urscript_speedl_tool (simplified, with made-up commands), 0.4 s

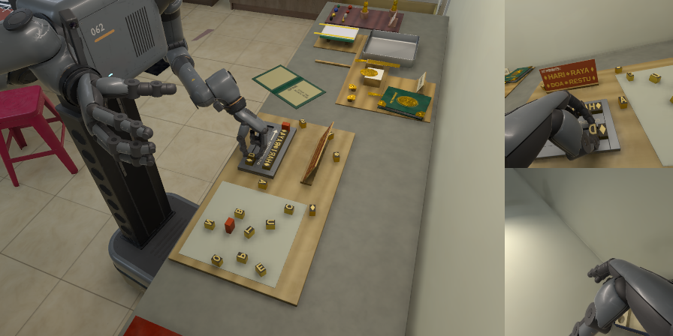R -149 327 421, 99 12 -11, -11 -4 -99, 96, tips 17 -13 122, 29 106 123, 6 107 125, -18 107 121. L -40 803 819, -14 92 -38, -99 -10 11, 9, tips 18 -29 123, 25 -65 124, 6 -44 68, -13 -41 61. Camera 849, -3 73 69, 100 5 0

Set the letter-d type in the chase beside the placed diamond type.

right: speedl(in_tool([0.000, 0.000, 0.000, 0.00, 0.00, 0.00]), a=5)
right: rq_move(0)
right: set_thumb([0.000, 0.000, 0.000])
right: set_index([0.000, 0.000, 0.000])
right: set_middle([0.000, 0.000, 0.000])
right: set_ring([0.000, 0.000, 0.000])
left: speedl(in_tool([-0.001, 0.001, 0.008, -0.01, 0.01, 0.07]), a=5)
left: rq_move(255)
left: set_thumb([0.000, 0.000, 0.000])
left: set_index([0.000, 0.000, 0.000])
left: set_middle([0.000, 0.000, 0.000])
left: set_ring([0.000, 0.000, 0.000])
